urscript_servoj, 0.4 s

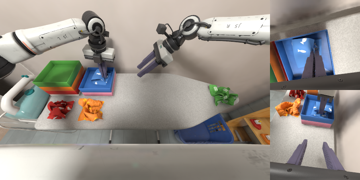R joints 105 37 -112 92 -46 48 126, 502 -27 1008, 0 65 -76, 100 0 1, 50. L joints 88 30 -86 86 -97 99 -129, 517 180 958, 1 13 -99, -7 -99 -13, 3. Torso joints 382. Base. Head 0 55. Camera 142 0 1340, 57 0 -82, 0 -100 0
servoj([1.8364, 0.6383, -1.9527, 1.6012, -0.7973, 0.8449, 2.1960]) # right
rq_move(155) # right
servoj([1.5432, 0.5319, -1.5055, 1.5015, -1.6853, 1.7219, -2.2514]) # left
rq_move(250) # left
set_torso([0.382])
set_base([0.000, 0.000, 0.0000])
set_head([0.0008, 0.9588])

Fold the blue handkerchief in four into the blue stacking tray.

servoj([1.5332, 0.5478, -1.5036, 1.5332, -1.6852, 1.7127, -2.2348]) # left
rq_move(255) # left
set_head([-0.0006, 0.9576])
